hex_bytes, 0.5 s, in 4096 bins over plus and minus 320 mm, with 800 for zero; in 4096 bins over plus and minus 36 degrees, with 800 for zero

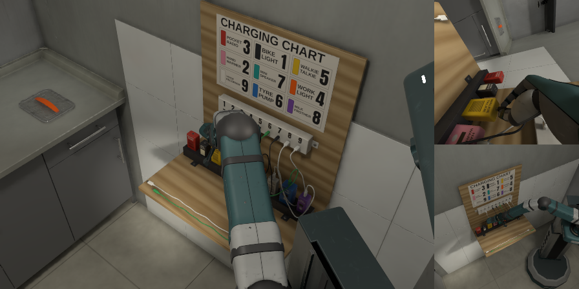R -2 1004 1119, 35 84 42, -63 -12 77, 0, tips 13 37 123, 16 56 125, 7 46 62. Base. Camera 1989, 0 67 74, 100 0 0

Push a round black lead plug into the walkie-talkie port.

80E7F9816800800800FF88088027FC800800800800800800800800800
